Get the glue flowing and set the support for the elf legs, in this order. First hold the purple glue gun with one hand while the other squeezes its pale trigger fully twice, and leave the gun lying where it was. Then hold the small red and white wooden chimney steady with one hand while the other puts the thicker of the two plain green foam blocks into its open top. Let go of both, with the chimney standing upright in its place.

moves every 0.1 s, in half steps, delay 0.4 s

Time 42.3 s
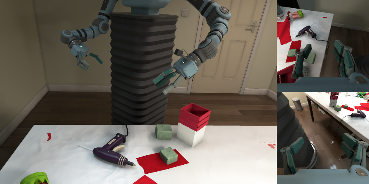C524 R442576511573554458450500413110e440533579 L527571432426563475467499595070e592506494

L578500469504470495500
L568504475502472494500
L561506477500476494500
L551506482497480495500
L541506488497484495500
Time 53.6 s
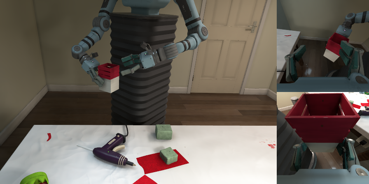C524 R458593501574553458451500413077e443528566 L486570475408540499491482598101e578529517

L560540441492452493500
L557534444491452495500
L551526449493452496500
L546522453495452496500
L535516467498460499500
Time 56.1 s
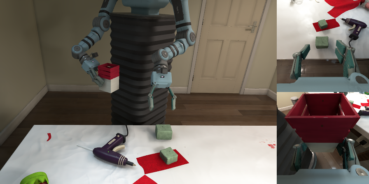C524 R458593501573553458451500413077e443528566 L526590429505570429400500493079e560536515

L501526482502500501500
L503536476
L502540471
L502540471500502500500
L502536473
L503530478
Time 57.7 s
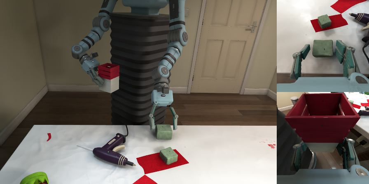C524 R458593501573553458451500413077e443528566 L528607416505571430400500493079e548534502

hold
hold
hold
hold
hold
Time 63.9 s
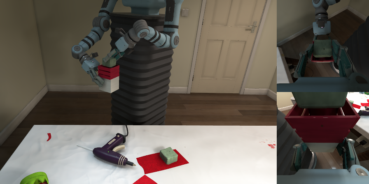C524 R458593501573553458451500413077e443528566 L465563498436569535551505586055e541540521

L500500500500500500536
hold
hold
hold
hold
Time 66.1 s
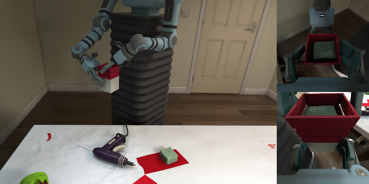C524 R458593501573553458451500413077e443528566 L462577499436568535550503587097e540540524

R500498500500500500528
hold
hold
hold
hold
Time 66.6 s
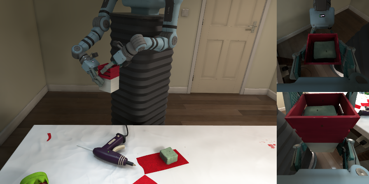C524 R458593501574553458451500413077e443528566 L462577499436569535550503587080e540540524

hold
R492492506
R482482511
R474466517
R469454520
R464438522
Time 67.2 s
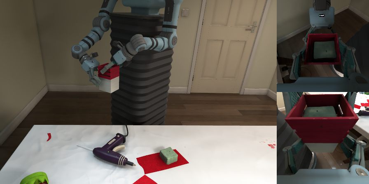C524 R458593501574553458451500413105e444529567 L462577499436569535550503587080e539540524

R464428522 L502498499500498500500
R466430521 L513498485501494498500
R471436518 L526500470502490499500
R477446514 L537500453502486499500
R483456509 L549502442502482499500
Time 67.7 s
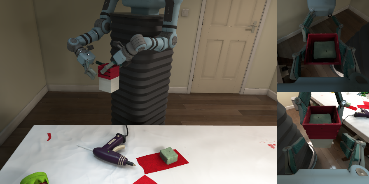C524 R449581506572555458450499413105e444533576 L462577499436568535550503587080e540540524

R488466507 L559502430502476499500
R492474506 L566502422502472501500
R494486505 L569502418502472501500
L571502417500472500500
L573500418498470499500
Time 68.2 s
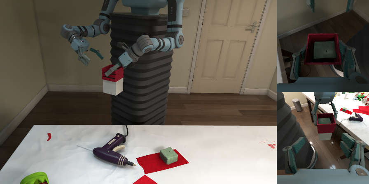C524 R443566510573554458450499413105e441533579 L472577488433569528539500592080e553538515

L573498420496470499500
L573498420496470499500
L574500422497470497500
L576500423497468497500
L578500423498466499500
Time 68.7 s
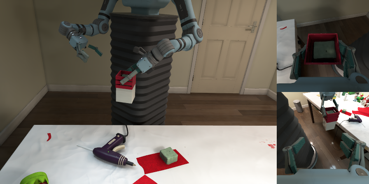C524 R442564510573553458451500413105e440533579 L491577466427568511514499599080e573528504

L578502428500464500500
L580502428501462498500
L579504434501462498500
L579502434501460498500
L579504438501460498500
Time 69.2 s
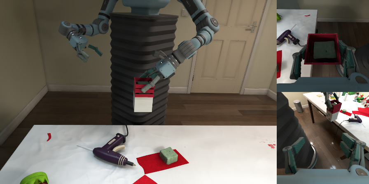C524 R442564510574553458451500413105e440533579 L511577445427568489485499599080e585516498

L583504442501462498500
L584504444498462499500
L586504445498462499500
L582506452499464498500
L575510460497468497500
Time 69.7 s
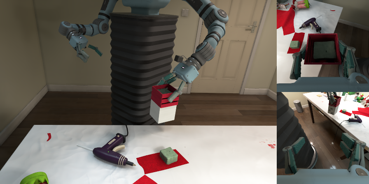C524 R442564510574553458451500413105e440533579 L532577427435569467452498588080e590509495

L566520468497472497500
L551530476499480498500
L531534488499488498500
L514534496
L501526502501496498500
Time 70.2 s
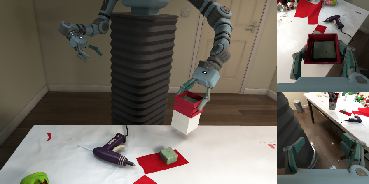C524 R442564510574553458451500413105e440533579 L553579414449568448428499569080e590508494

L498520506
L499512504
L499508502
hold
L499500502
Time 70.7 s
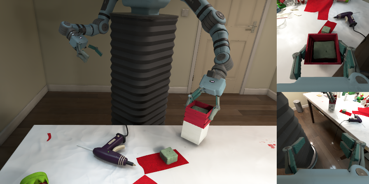C524 R442564510573553458451500413105e440533579 L558586411454568443422500563080e585513494

hold
hold
hold
hold
hold
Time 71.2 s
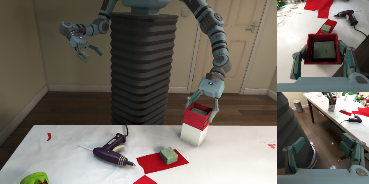C524 R442564510574553458451500413105e440533579 L558588412454569443422500563080e584514494

hold
hold
L499498502500502500526
hold
L500498500500500500500
L500498500
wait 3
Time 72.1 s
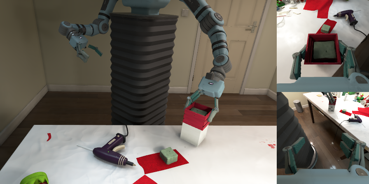C524 R442564510574553458451500413105e440533579 L558588412454569444423500563080e584514494

hold
L503494503
L509486511
L515474519
L520462525
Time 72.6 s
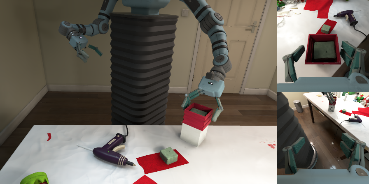C524 R442564510574553458451500413105e440533579 L558588412454569444423500563106e584514494

L520458525
L516462524
L511470518
L509474511
L508480509
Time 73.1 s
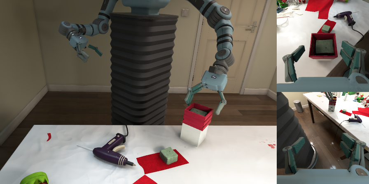C524 R442564510574553458451500413105e440533579 L562581416454569443422500563106e592507496

L506484508
L506486508
L504488507
L505492506
L503494505
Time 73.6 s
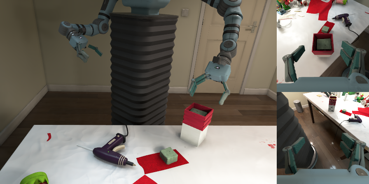C524 R442564510574553458451500413105e440533579 L565574420454569444422500563106e600492495

L501494502
L501494502
L501494502
hold
hold
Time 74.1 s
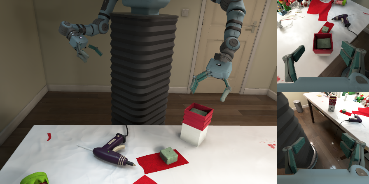C524 R442564510574553458451500413105e440533579 L566571421454568444423500563106e601487493

L501498502
hold
L500500500
hold
hold
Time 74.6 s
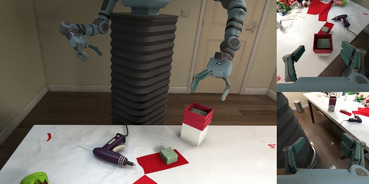C524 R442564510574553458451500413105e440533579 L566571422454568444423500563106e601485492

hold
hold
hold
hold
hold
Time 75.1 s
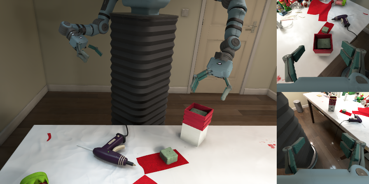C524 R442564510574553458451500413105e440533579 L566571422454568444423500563106e601485492

hold
hold
hold
hold
hold
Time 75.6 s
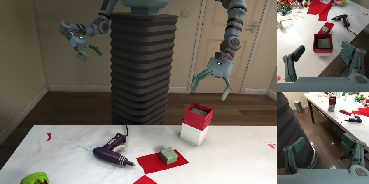C524 R442564510574553458451500413105e440533579 L566571422454568444423500563106e601485492

done
